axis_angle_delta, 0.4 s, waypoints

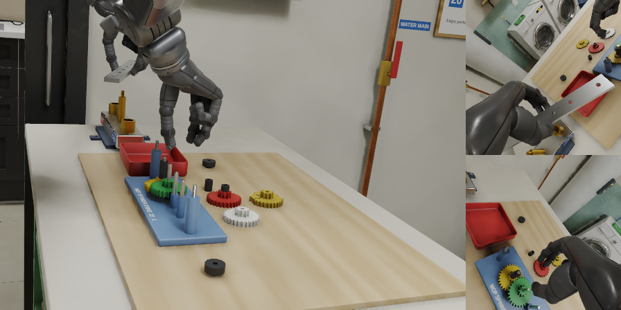R 462 26 117, 0 1 -100, 88 47 1, 37, tips 15 21 124, 24 72 126, 6 73 125, -10 41 64, -22 39 57. L 423 322 182, 0 0 -100, -94 35 0, 23, tips 15 -27 124, 24 -65 125, 6 -65 125, -10 -43 56, -22 -42 51. Base. Camera 194 -827 355, 37 89 -28, 93 -36 10

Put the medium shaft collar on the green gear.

right position: 6.3 4.2 -1.7; rotation: -0.58 0.10 0.81 1.5; gripper: 3.7; thumb: 0.0 0.0 0.0; middle: 0.0 0.0 0.0; ring: 0.0 -0.1 0.1; little: 0.0 0.0 0.3
left position: 0.1 0.1 0.0; rotation: -0.90 0.43 0.10 0.1; gripper: 0.8; thumb: 0.2 -2.0 -0.6; index: -0.1 1.3 -0.4; middle: 0.0 0.9 -0.3; ring: 0.0 0.0 0.0; little: 0.0 0.0 0.0
base: 0.0 0.0 0.0
